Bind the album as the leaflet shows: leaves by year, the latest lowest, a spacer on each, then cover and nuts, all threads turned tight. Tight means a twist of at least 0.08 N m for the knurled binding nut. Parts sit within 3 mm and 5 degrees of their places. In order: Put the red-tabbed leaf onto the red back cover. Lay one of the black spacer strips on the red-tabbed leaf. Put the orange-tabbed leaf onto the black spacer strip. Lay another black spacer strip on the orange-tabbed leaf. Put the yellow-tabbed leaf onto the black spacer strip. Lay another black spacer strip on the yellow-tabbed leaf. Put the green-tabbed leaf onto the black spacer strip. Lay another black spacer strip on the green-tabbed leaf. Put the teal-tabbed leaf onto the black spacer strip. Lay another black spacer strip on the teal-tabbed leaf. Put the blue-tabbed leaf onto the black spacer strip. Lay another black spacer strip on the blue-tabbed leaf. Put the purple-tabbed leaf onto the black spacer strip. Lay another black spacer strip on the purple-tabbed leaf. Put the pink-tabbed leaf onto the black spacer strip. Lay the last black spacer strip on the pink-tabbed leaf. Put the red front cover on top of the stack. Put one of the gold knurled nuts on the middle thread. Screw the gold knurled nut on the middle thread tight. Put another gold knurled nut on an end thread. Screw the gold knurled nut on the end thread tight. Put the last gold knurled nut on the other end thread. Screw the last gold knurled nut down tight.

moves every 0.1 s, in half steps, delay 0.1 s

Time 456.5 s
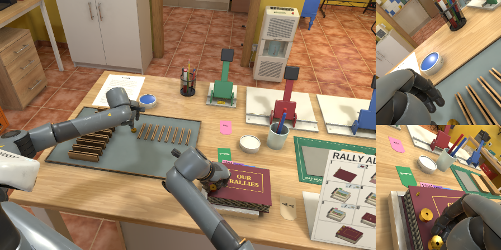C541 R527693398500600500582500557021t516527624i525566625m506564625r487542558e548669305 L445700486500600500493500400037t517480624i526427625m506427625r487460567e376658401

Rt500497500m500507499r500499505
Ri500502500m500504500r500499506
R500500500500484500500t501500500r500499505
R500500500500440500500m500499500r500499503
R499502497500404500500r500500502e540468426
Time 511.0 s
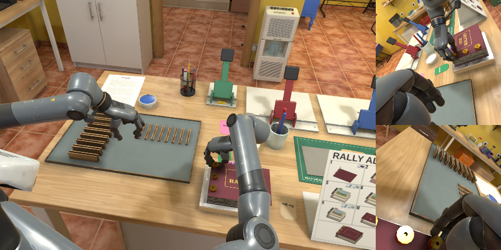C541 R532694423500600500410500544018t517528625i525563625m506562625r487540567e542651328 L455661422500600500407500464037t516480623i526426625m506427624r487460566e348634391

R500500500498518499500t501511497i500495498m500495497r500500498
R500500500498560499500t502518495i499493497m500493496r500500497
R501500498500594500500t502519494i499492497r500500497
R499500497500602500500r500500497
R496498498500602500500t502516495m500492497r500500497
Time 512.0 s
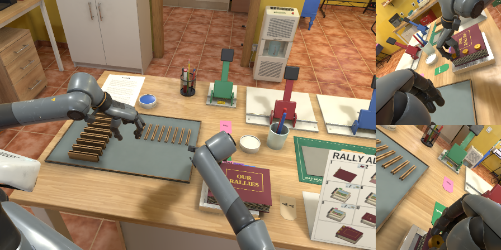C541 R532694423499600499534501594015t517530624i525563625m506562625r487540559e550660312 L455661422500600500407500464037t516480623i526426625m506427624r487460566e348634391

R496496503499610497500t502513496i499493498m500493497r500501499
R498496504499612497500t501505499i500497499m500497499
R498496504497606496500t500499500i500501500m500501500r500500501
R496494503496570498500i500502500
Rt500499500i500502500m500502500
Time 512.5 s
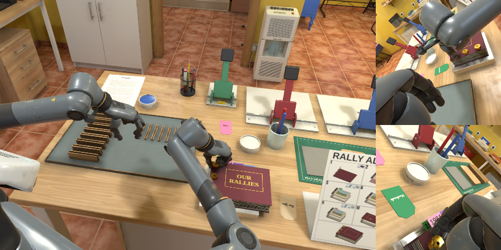C541 R531694424499600500597501524019t516528624i525564625m506564625r487541558e535663330 L455661422500600500407500464037t516480623i526426625m506427624r487460566e348634392

Rt501498500i500502500m500501500
R499498497t500496500i500505500m500504499r500500501
Rt500496500m500506499r500499504
Rm500504500r500500505
R500500500500496500500r500500505
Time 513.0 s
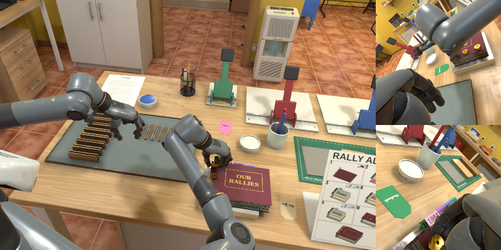C541 R531693424499600500598501519028t516524624i526569625m506570624r487540562e531663333 L455661422500600500407500464037t516480623i526426625m506427624r487460566e348634391

R500500500500460500500r500500504
R501502498500416500500e561500442
R500502496502394501500
R501500494501388503500
R500500496501388503500e554484434
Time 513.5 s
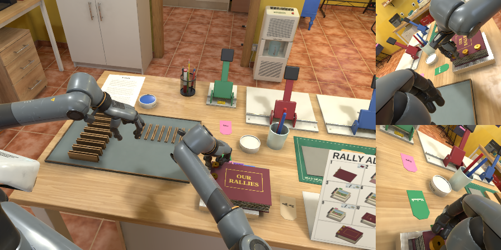C541 R531694424500600499569501572030t516524624i526570625m506570625r487540566e541663323 L455661422500600500407500464037t516480623i526426625m506427624r487460566e348634391

R499500497502388501500
R501500498502390501500
R502500496501392503500
R504498497501396503500e506466510
R504498500501396503500t501502500i500499500m500499500
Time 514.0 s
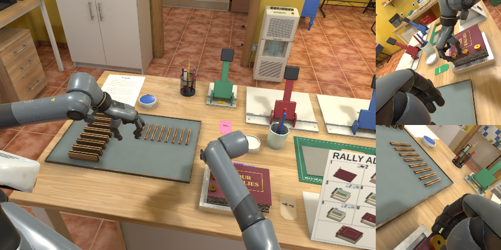C541 R531694423502600499475501597030t516524624i526570625m506570625r487540566e551657312 L455661422500600500407500464037t516480623i526426625m506427624r487460566e348634391

R504500502501396503500t501506500i499495500m500494500
R501498503501394503500
R497498501501418503500t500505500i499494500m500494500
R496498498501462503500t500505500i500499500m500494500
Rt500500499m500494500
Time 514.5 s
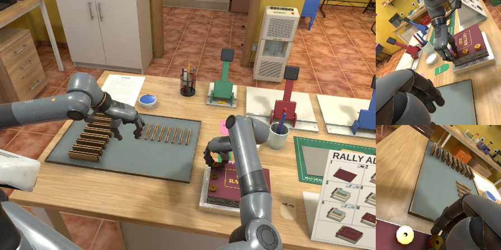C541 R532694423501600500411500545019t517528624i525565625m506563625r487540566e543651327 L455661422500600500407500464037t516480623i526426625m506427624r487460566e348634391

Rt500503499i500497499m500499499
R500500500t501509497i499494498m500496497r500500499
R502500501498530499500t501515496i499492498m500493496r500500497
R500500500498574499500t501515496
R498498499500600500500t501512497i500494499m500495498r500500497
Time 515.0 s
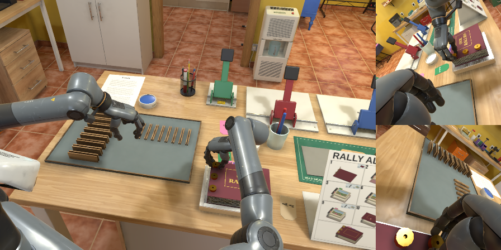C541 R532694423501600499419501558016t517530623i525563624m506562624r487540564e544651326 L455661422500600500407500464037t516480623i526426625m506427624r487460566e348634391

R496500498500604500500t501513497m500494498r500500497
R496500500500602500500t502514496i499492498m500492497r500500497e509542457
R496500500501606498500t502515495i499491497m500491496r500500497e489558481
R497500501501610498500r500500497
R496498503501612498500
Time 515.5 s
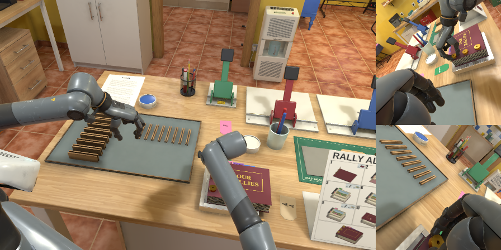C541 R532694423500600499493501600015t516531623i525563625m506563625r487540560e550660312 L455661422500600500407500464037t516480623i526426625m506427624r487460566e348634391

R498498504499610497500
R498498504498610499500t502515496r500501499e452508563
R498496504499612497500t501509498i500496499m500495498e445496573
R498496504499612497500t500501500i500499500m500499500r500500501
R496496503499590497500t500499500i500501500m500501500r500499501
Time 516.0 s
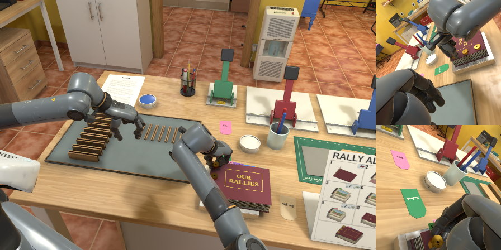C541 R531694424499600500588501548016t516530624i525563625m506562624r487541558e539664324 L455661422500600500407500464037t516480623i526426625m506427624r487460566e348634391

R497496501499548497500i500502500m500502500
Rt501499500i500502500m500502500
Rt501498500i500503500m500501499
Rt501495500i500505500m500505499r500500502
Rr500500505
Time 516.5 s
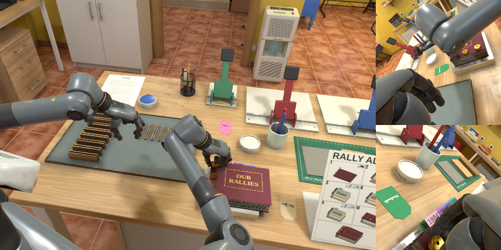C541 R531693424500600500598500519023t517527624i525567625m506566625r487540559e531664333 L455661422500600500407500464037t516480623i526426625m506427624r487460566e348634391

Rm500503500r500500505
R500500500500478500500t500499500r500500505
R500500500499436502500e550498456
R502502496499404502500
R501500494500390500500
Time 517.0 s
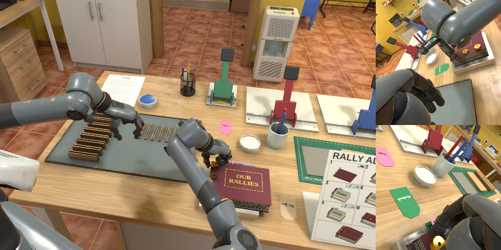C541 R531694424500600500592500539030t517523624i526570625m506570624r487540565e535664329 L455661422500600500407500464037t516480623i526426625m506427624r487460566e348634391

R501502494502388501500r500500501e559490429
R500500496501390503500
R502500496501390503500
R501500498501392503500
R503500499501394503500e512468499
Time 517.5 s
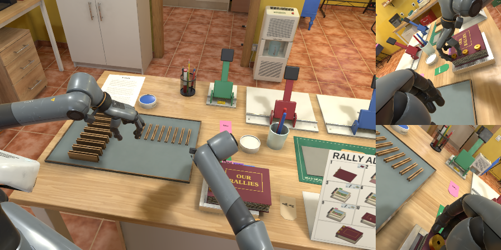C541 R531694423501600499504501600030t517523624i526570625m506570624r487540567e549661312 L455661422500600500407500464037t516480623i526426625m506427624r487460566e348634391

R503500499501396503500
R504498500501398503500t500504500i500496500m500497500
R503498499501394503500t500506500i500495500m500496500
R502498501501400503500i499495500m500496500
R497498501501438503500t500504500i499495500m500495500
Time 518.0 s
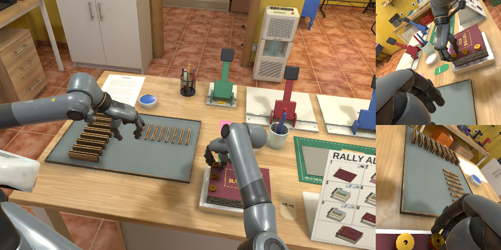C541 R532694423501600500420501560023t517528624i525567625m506567624r487540567e547654321 L455661422500600500407500464037t516480623i526426625m506427624r487460566e348634391

R496498498499478502500t500504500i500499500m500495500
Rt500500499m500495500
Rm500498500
R500500500500512500500t501506499i500495499m500498499r500501499
R500500500500552500500t501512497i499492498m500495497r500500497e536514451
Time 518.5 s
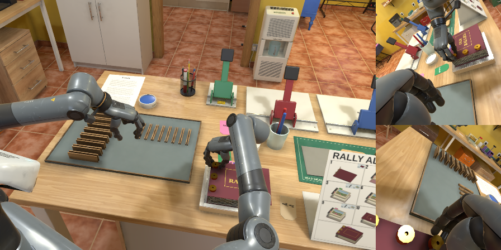C541 R532694423500600500410500544020t517528623i525566625m506563625r487540567e542651328 L455661422500600500407500464037t516480623i526426625m506427624r487460566e348634391

R500500500498590499500t501515496i499491498m500494497
R497500496500602500500t501513497i499493498m500496498r500500497
R496500498500602500500t502514497i499491498m500494498r500500497e526522446
R497500501500602500500t503515496i499490497m500493497r500500497
R496500503501602498500r500500497
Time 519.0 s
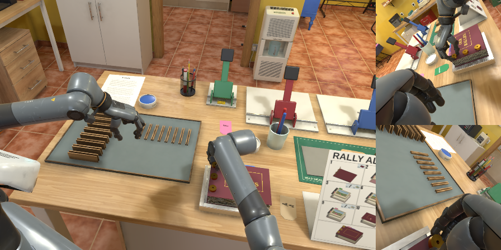C541 R532694423500600499472501596016t516531623i525564625m506563624r487540562e551655313 L455661422500600500407500464037t516480623i526426625m506427624r487460566e348634391

R496500503501604498500r500500497
R496500503501608498500
R498498504501610498500r500501498
R497498505499612497500t502514496i499492497m500494498
R497498505499612497500t501506498i500496499m500497499
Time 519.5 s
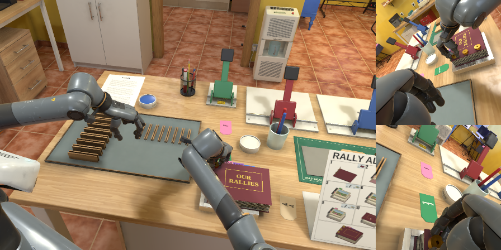C541 R531694423499600500565501576016t516530624i525564625m506562624r487541558e546661317 L455661422500600500407500464037t516480623i526426625m506427624r487460566e348634392

R497496505499610497500t501500500i500501500m500501500r500499501
R498496504499578497500t501499500m500501500
R497496501497534496500t501499500i500502500m500502500
R498498499498508499500t500498500i500502500m500501499
Rt500497500i500504500m500503499
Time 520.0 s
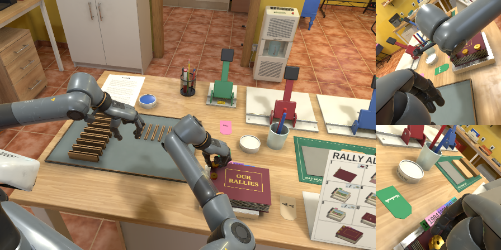C541 R531694424500600500598500519021t516528624i525566625m506566625r487540559e532663332 L455661422500600500407500464037t516480623i526426625m506427624r487460566e348634391

Rt500495500i500505500m500505500r500500504
Ri500503500r500500505
Rm500502501r500500505
R500500500500468500500r500500504e529494479
R501500498500422500500t501500500
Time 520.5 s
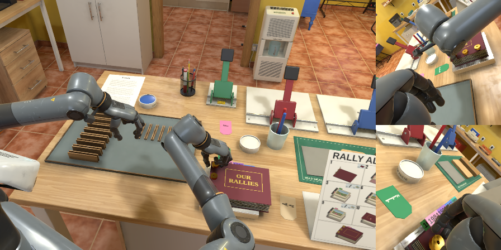C541 R530694424500600500597500522030t516523624i526570625m506571625r487540564e532662333 L455661422500600500407500464037t516480623i526426625m506427624r487460566e348634391

R503502495499396502500
R501502494501390503500
R500500496502390501500e555484432
R499500497502388501500r500500501
R501500498501388503500
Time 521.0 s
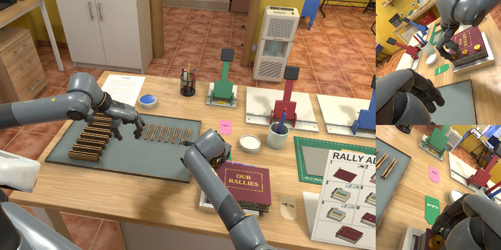C541 R531694423501600499538501592030t517523624i526570625m506570625r487540566e547661316 L455661422500600500407500464037t516480623i526426625m506427624r487460566e348634391

R502500496501392503500
R504500497501394503500e508466506
R503500499501398503500
R504500502501396503500t500505500i499494500m500494500
R502500501501392503500
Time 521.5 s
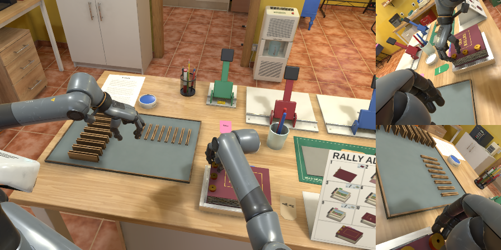C541 R532694423502600499443502582030t517524624i526570625m506570625r487540567e551653314 L455661422500600500407500464037t516480623i526426625m506427624r487460566e348634391

R500498500501412503500t500505500i499494500m500495500
R498498499501452503500t500504500i500498500m500500499
Rt500504500m500501500
Rt500504499i500496499m500497499r500501499
Rt501509497i499492497m500494498r500500497
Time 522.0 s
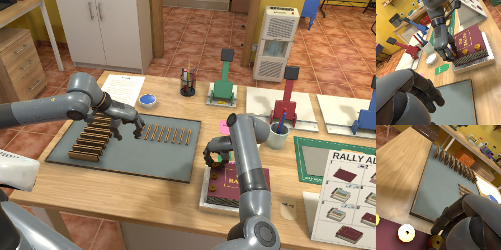C541 R532694423500600500410500544020t517529624i525565625m506566625r487540567e542650328 L455661422500600500407500464037t516480623i526426625m506427624r487460566e348634391

R500500500498522499500t501514495i499489497m500491497
R500500500498566499500r500500497
R498500499501596498500r500500497
R498500499501600498500t502514496m500494498r500500497
R497500501500598500500r500500497e517530455
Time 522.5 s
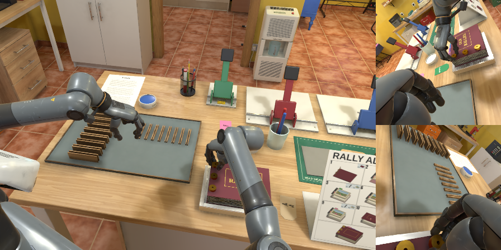C541 R532694423501600500443501582016t516530623i525563625m506563624r487540562e549653318 L455661422500600500407500464037t516480623i526426625m506427624r487460566e348634391

R497500501500602500500e495554475
R497500501500608500500r500501497
R498498504501612498500
R498498504499612497500
R498498504499612497500r500501498
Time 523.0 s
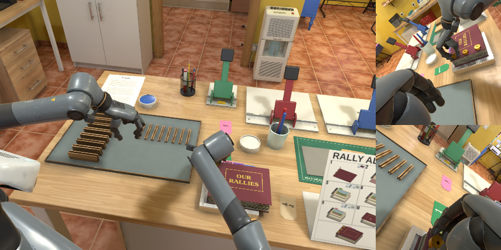C541 R531694423500600499537501593016t517530623i525563625m506563624r487541558e548662313 L455661422500600500407500464037t516480623i526426625m506427624r487460566e348634391

R498498504499612497500t501510497i500494498m500495498r500501499e448498570
R498496504499612497500t500503500i500498500m500499500r500500501
R498496504499602497500t500499500i500501500m500501500r500499501
R497496501499560497500i500502500m500502500
Rt501499500i500503500
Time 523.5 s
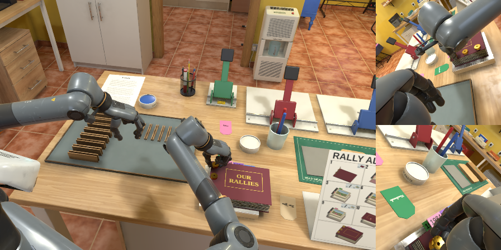C541 R531694424499600501597501522019t516529623i525564625m506565625r487541558e533663331 L455661422500600500407500464037t516480623i526426625m506427624r487460566e348634391

Rt500497500i500503500m500501499
R498498499498500499500t500495500i501506500m500503499r500500502
Rm500504500r500499505
Rr500499506
R500500500500490500500i500500499r500500506
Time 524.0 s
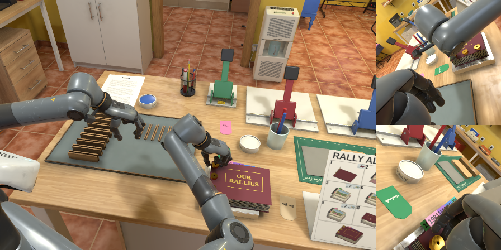C541 R531693424500600500598500519029t516524623i526570625m506569624r487540561e531663333 L455661422500600500407500464037t516480623i526426625m506427624r487460566e348634391

R501500498500450500500
R502502496499410502500e567500435
R503502495501392503500r500500501
R503500495501390503500
R500500496502388501500e551484436
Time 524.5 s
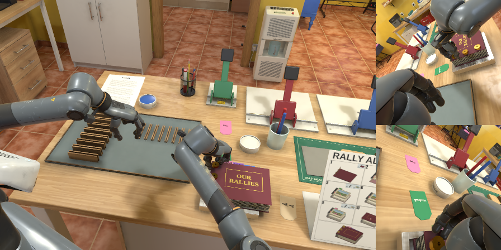C541 R531694424500600499565501576030t516524623i526570624m506570624r487540566e542663322 L455661422500600500407500464037t516480623i526426625m506427624r487460566e348634391

R499500497502390501500
R502500496501392503500
R504500497501394503500e517468489
R505498498503396504500
R505498498501398503500t500501500m500499500
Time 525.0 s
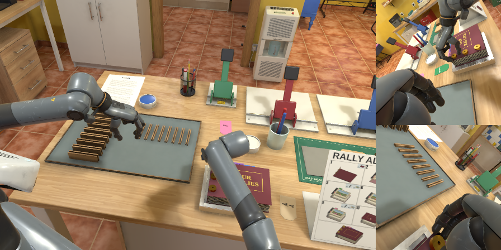C541 R531694423502600499471501596030t516524623i526570624m506570624r487540566e551657312 L455661422500600500407500464037t516480623i526426625m506427624r487460566e348634391

R503498499501396503500t500504500i500497500m500495500
R502498501501394503500
R499498502501426503500t500504500m500495500
R496498500499470502500t500503500i500497501m500501500
R499498497t500500501m500502500
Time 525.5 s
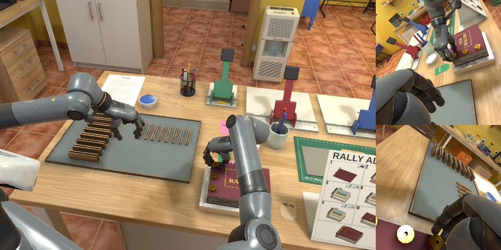C541 R532694423501600500411500545021t517528623i525567624m506565624r487540566e543651327 L455661422500600500407500464037t516480623i526426625m506427624r487460566e348634391

Rt500498500i500496500
R500500500500500500500i499494500
Rt501501500i500498500
Rt501508499i500497499m500497499
R503500499500504500500t501513497i500496498m500495498r500500497
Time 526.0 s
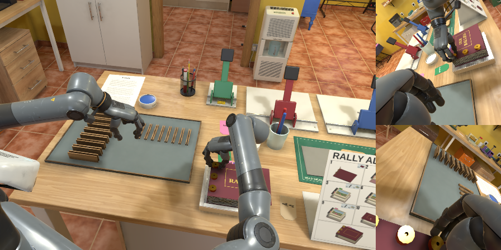C541 R532694423501600500410500544022t517527624i525563625m506567624r487540566e542651328 L455661422500600500407500464037t516480623i526426625m506427624r487460566e348634391

R503500499500538500500t500508498i500497498m500497499
R499500502498580499500t501507499i500495499m500498500r500500497
R496500500500602500500t501508498i499494498m500497499r500500497
R496500500500602500500t501510498i499493498m500496499r500500497e528530438
R497500501500602500500t501511497i499492498r500500497e503550463
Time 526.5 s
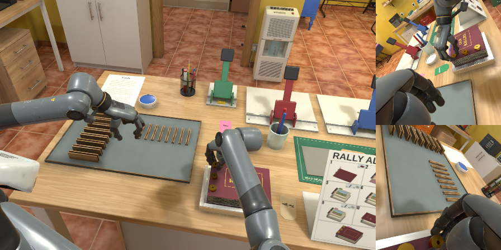C541 R532694423501600499450501587017t517531623i525563624m506565624r487540562e549654317 L455661422500600500407500464037t516480623i526426625m506427624r487460566e348634391

R498500504500604500500t502512497m500494498r500500497
R498498504500606500500t502513496i499492498
R498498504501610498500t502515496i499491498m500493498r500501498
R498498504499612497500
R498498504498612499500r500501499
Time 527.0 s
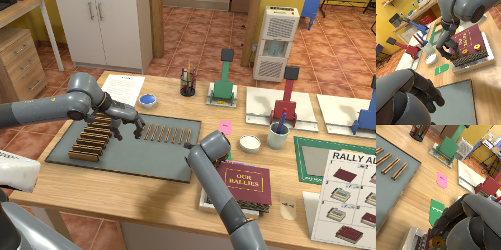C541 R531694423500600500545500589015t516531623i525562625m506564624r487541558e547664314 L455661422500600500407500464037t516480623i526426625m506427624r487460566e348634391

R501498503498612499500t502507498i500496498m500496498e442498574
R499496502498612499500t501500500i500501500m500500499r500499501
R497496501497586496500t500499500m500501500r500499501
R496496500497542496500t500499500i500502500m500502500
Rt500498500i500502500m500501500
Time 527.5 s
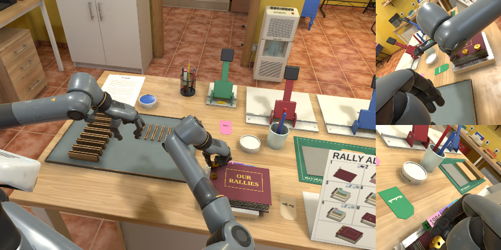C541 R531693424500600501598500521019t516530624i525563625m506567625r487541558e532664332 L455661422500600500407500464037t516480623i526426625m506427624r487460566e348634392

Rt500497500i500503500m500501499
Rt500495500i501506500m500504499r500500503
Rt501495500m500504500r500500505
R500500500t501497500r500499506
R501500498499494502500m500499501r500500505
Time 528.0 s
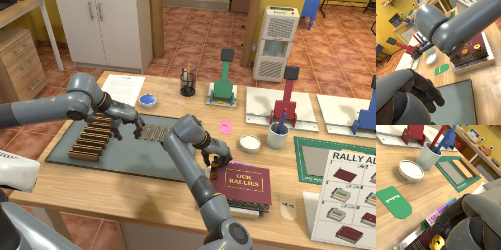C541 R531693424500600500598500519030t516524624i526569625m506572624r487540562e530664333 L455661422500600500407500464037t516480623i526426625m506427624r487460566e348634391

R503500499499454502500m500498500
R504502497500412500500e566500437
R503504495502394501500r500500501
R501502494501390503500
R500500496501388503500
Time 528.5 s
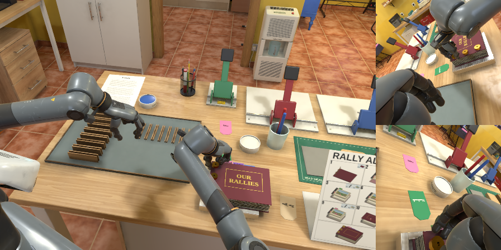C541 R531694424500600499567500574030t517524624i526570625m506570624r487540566e541664322 L455661422500600500407500464037t516480623i526426625m506427624r487460566e348634391

R499500497501388503500e542478449
R502500496502392501500
R504500497502394501500
R504500497501396503500e505468512
R503500499500398504500t500501500i500498500
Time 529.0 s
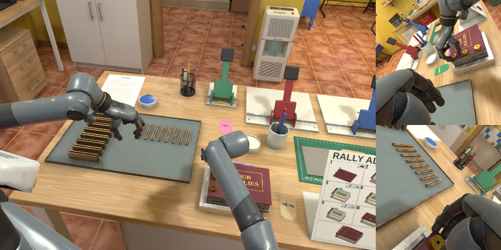C541 R531694423502600499473501596030t517524624i526570625m506570624r487540567e550659312 L455661422500600500407500464037t516480623i526426625m506427624r487460566e348634391

R503498499501394503500t500505500i499494500m500496500
R502498501501392503500
R500498500501422503500t500504500i499494500m500496500
R498498499501466503500t500504500i500499499m500495500
Rt500504500
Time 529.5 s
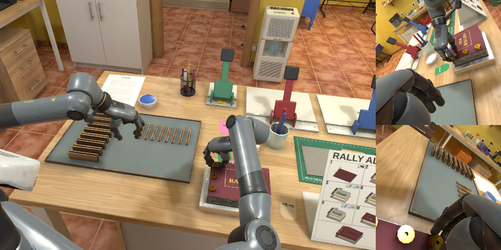C541 R532694423501600500411500545020t517528624i525564625m506566624r487540567e543652327 L455661422500600500407500464037t516480623i526426625m506427624r487460566e348634391

Rt500499500m500495500
R500500500t500504499i500496500m500498499
Rt501509497i499493499m500495497r500500497
R500500500498514499500t501514496i499492498m500494497
R500500500498556499500t501510497i500495499m500496498r500500497
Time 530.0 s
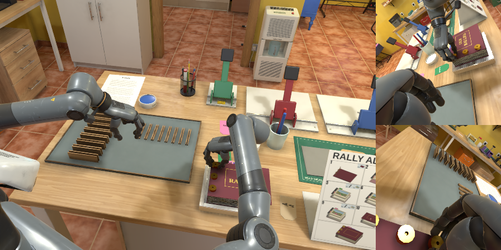C541 R532694423500600500411500545017t517530623i525562624m506564624r487540565e542651328 L455661422500600500407500464037t516480623i526426625m506427624r487460566e348634391

R498500499498592499500r500500497e551518423
R498500499500602500500t501511497m500495498r500500497e543518425
R497500501500602500500t501512497i499493498m500493498r500500497e523524447
R497500501501602498500t502513496m500492497r500500497
R496500503501602498500
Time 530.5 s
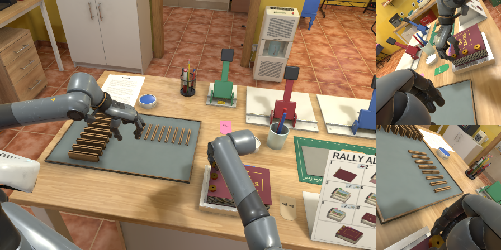C541 R531694423500600499474501597016t516531623i525562625m506564624r487540560e551656313 L455661422500600500407500464037t516480623i526426625m506427624r487460566e348634391

R496498503501604498500r500501498
R498498504501608498500r500501498
R498498504499610497500
R498498504498610499500t502512497m500494498r500501499
R498496504498612499500t501505499i500498499m500497499
